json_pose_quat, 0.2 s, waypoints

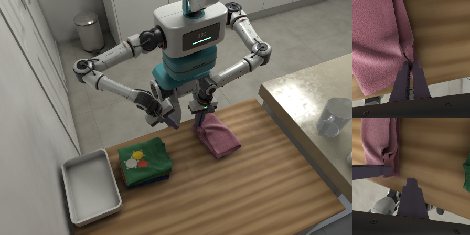R 361 -260 885, 11 50 -86, -9 -86 -50, 0. L 377 -145 839, -1 -14 -99, -9 -99 14, 8. Base. Camera 1084 -624 1952, -56 28 -78, 48 88 -2
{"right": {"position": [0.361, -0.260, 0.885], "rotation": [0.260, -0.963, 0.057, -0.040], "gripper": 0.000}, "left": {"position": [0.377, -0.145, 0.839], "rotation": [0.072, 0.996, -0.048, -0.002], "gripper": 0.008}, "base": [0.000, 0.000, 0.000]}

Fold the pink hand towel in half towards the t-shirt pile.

{"left": {"position": [0.377, -0.148, 0.839], "rotation": [0.080, 0.996, -0.048, -0.002], "gripper": 0.035}}
